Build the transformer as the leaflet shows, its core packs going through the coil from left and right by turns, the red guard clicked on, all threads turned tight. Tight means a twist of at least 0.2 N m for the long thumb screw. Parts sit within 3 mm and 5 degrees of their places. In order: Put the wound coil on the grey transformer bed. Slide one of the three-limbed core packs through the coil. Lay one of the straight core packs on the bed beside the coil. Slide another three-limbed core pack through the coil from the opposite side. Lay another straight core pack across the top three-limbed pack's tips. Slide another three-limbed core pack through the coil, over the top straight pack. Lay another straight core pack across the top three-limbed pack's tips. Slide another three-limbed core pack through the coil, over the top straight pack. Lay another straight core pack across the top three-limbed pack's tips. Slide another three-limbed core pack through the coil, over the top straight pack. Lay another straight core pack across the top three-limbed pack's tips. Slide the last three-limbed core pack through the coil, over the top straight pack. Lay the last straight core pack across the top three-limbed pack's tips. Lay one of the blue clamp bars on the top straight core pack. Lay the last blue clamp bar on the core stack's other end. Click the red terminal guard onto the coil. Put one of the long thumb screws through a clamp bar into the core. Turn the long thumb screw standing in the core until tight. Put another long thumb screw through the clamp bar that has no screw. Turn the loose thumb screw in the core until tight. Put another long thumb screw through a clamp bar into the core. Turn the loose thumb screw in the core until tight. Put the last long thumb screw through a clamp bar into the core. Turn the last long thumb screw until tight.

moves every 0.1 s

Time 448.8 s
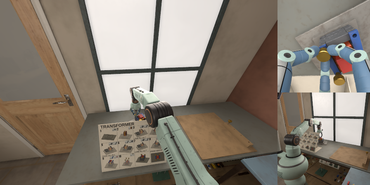C532 R492655405500600500589500455018t500483646i515507646m487511646e523573326

R500499501500509500500
R500499501500507500500
R501499501500507500500i464485471
R501499501501507500500
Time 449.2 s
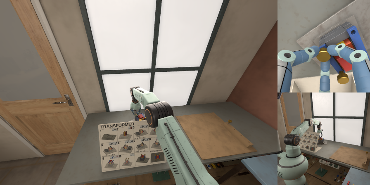C532 R492655405499600500584500446017t500483646i515507646m487511646e523573326

R501499501501506500500i464485472m531473470
R500499501500506500500
R500499501500507500500
R500499501500507500500
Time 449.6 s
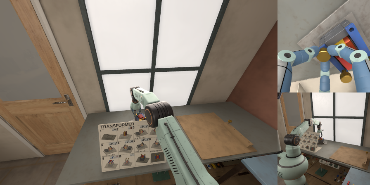C532 R492655405499600500579500438018t500483646i515507646m487511646e523573326

R501499501500506500500
R501499501500507500500i464486471m531472470
R500499501500507500500
hold
